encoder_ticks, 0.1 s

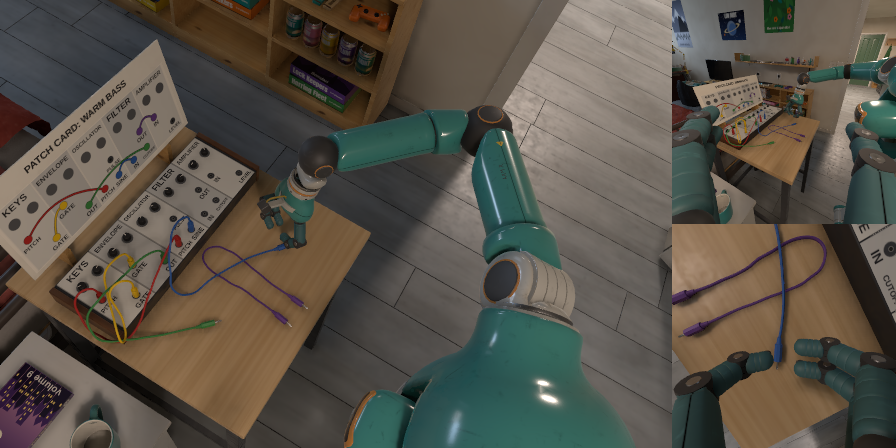R joints 37 82 -35 111 84 -68 72, 429 -349 65, 17 20 -96, 80 -60 2, 18, tips 0 -18 130, 12 17 131, -12 17 130. L joints 16 37 34 132 -62 78 -120, 326 207 350, 28 -96 -7, -96 -28 -2, 126, tips 0 75 145, 12 -74 147, -12 -74 147. Torso joints 475. Base. Camera 286 175 1071, 3 -51 -86, -93 -33 15
2470,2978,1646,3306,3008,1275,2864,18,0,-18,130,12,17,131,-12,17,130,2233,2470,2436,3552,1342,2939,679,126,0,75,145,12,-74,147,-12,-74,147,475,0,0,2048

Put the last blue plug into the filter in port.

2562,2918,1572,3288,2948,1110,2971,18,0,-19,130,12,18,130,-12,17,130,2233,2470,2436,3553,1342,2939,680,126,0,75,145,12,-74,147,-12,-74,147,475,0,0,2048
